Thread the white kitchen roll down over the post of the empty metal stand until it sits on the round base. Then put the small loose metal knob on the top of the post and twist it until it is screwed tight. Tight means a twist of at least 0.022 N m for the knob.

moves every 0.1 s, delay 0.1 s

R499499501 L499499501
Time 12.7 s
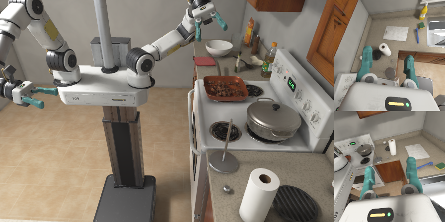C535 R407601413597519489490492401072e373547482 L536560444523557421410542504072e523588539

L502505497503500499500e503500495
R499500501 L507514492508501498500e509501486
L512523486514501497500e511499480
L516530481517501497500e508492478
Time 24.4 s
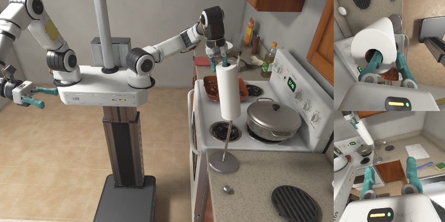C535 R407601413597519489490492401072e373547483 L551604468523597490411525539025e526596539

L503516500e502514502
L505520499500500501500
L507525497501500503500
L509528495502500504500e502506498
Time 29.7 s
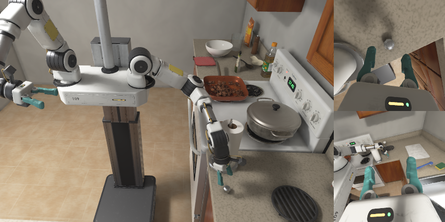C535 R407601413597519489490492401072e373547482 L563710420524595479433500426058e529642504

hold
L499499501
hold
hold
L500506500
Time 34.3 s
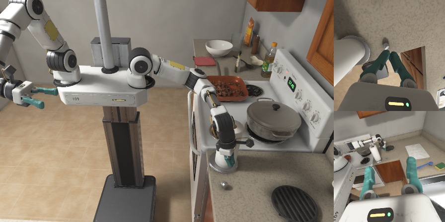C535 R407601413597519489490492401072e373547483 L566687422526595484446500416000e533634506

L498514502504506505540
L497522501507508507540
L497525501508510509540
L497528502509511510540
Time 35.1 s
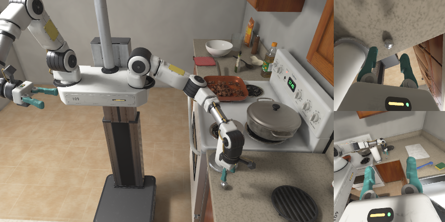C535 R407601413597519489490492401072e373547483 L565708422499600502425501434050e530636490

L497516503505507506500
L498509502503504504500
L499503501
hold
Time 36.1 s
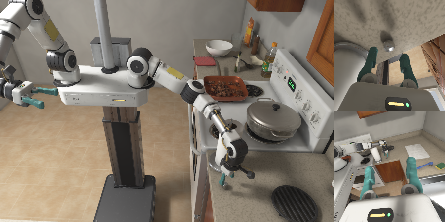C535 R407601413597519489490492401072e373547483 L565714422494600507421500439050e527638482

L498520502500506500500
L498518502
L499513502500502499500
L499508501
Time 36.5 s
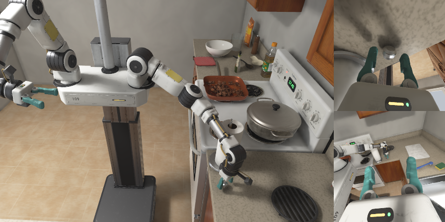C535 R407601413597519489490492401072e373547483 L564722423494600507417499444050e524640478

L499506501
L498503501
hold
hold
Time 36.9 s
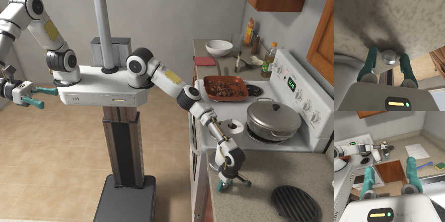C535 R407601413597519489490492401072e373547483 L564724423495600507417500444050e523641477

L499498501500500500460
L499498501500500500460
L499499501500500500460
L499499501500500500460
L499499501500500500471
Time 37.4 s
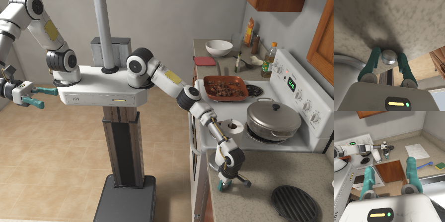C535 R407601413597519489490492401072e373547483 L564724423495600507417500445029e523641477

hold
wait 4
L500498502
hold
hold
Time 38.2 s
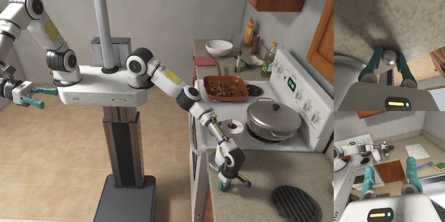C535 R407601413597519489490492401072e373547483 L564724423495600508417500445028e523641477

L499498501
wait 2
L499486500497498496500
L499472500494496492500
L499460501491495488500e519494550
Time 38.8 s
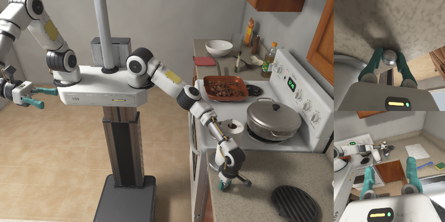C535 R407601413597519489490492401072e373547483 L565719422501600504418503442028e527640485

L499454502490494486500
L500451503489493485500
L500453503489493485500
L501455503489493485500
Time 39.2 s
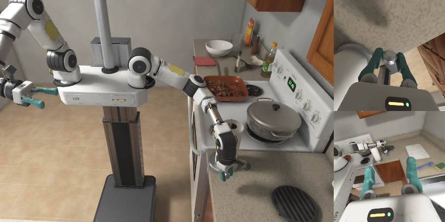C535 R407601413597519489490492401072e373547483 L565703423519598492424509435028e532635503

L502456504490493485500e503491527
L502457505490493485500e501493525
L502457506489493485500e500493523
L502457506489493484500e500491521
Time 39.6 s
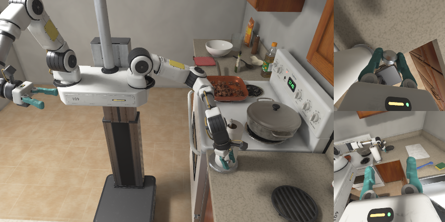C535 R407601413597519489490492401072e373547483 L566686425540590481433514427028e533632513

L503456507489493484500e499493519
L503456506489493484500
L503457506489493484500
L502458508489493484500
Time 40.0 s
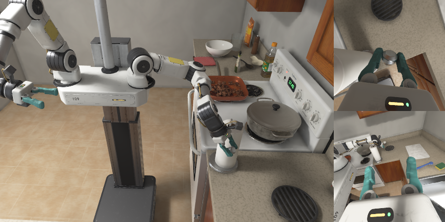C535 R407601413597519489490492401072e373547483 L567667427562573473445516418028e532629520

L502460510489492484500
L503463513490492484500
L503467517490493484500
L503472521489493484500
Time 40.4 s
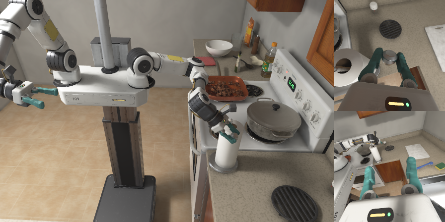C535 R407601413597519489490492401072e373547483 L568654431577556471456515411028e531627526

L504476525489493484500
L505482531489493484500
L505487535489493484500e491481527
L504493539489492484500e500441519
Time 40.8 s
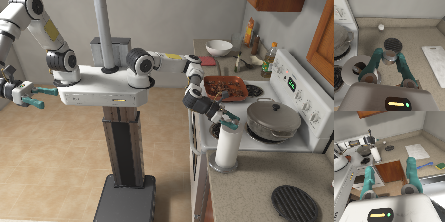C535 R407601413597519489490492401072e373547483 L570646442590534472467509406028e527625537

L504495541490492484500e503425508
L505496538491494487500e499440501
L504497531493495490500e497465500
L502502519496496494500e500484497
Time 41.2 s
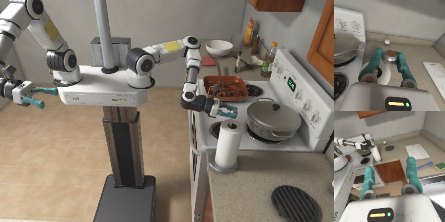C535 R407601413597519489490492401072e373547482 L572644457597511477476501403028e527602539

L501507508e504492491
L500507501e505495490
Le503495492
L499501500
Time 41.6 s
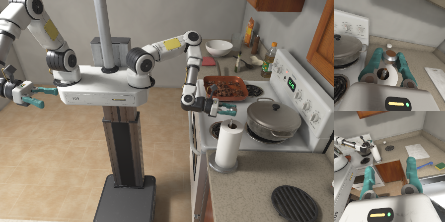C535 R407601413597519489490492401072e373547482 L572647460598507479479500402028e528599536

hold
hold
L499501501e501498497
L498504501e503494492
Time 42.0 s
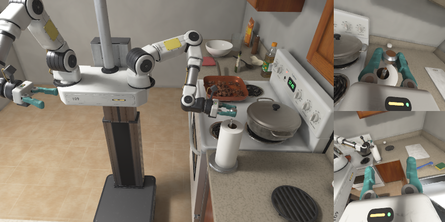C535 R407601413597519489490492401072e373547483 L572647460598507479479500402028e528599535

L498507500e504496490
L498509500e504499491
L498510500e504502492
L499509501e504499490
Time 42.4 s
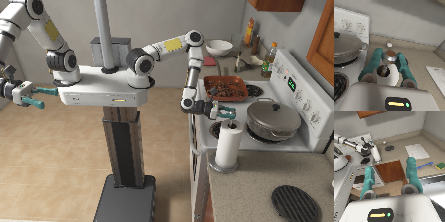C535 R407601413597519489490492401072e373547483 L572651460598507479479500402028e530598532

L499507501e504496489
L499506501e503497491
L499505501e502499492
L499504500e502498493
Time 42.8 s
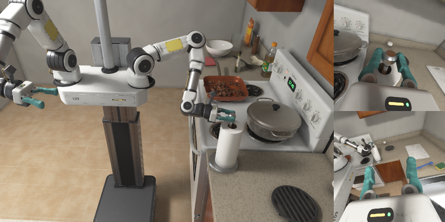C535 R407601413597519489490492401072e373547483 L572654460598507479479500402028e531597528

Le502496493
hold
hold
hold
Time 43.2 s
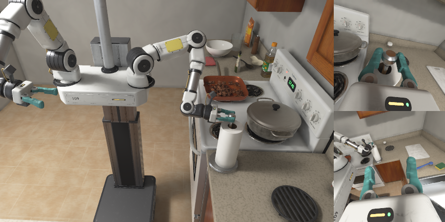C535 R407601413597519489490492401072e373547482 L572654460598506479479500402028e532596526

hold
L499501501
L499500500e500494496
L499499500e500492493
Le500492492
L499501500
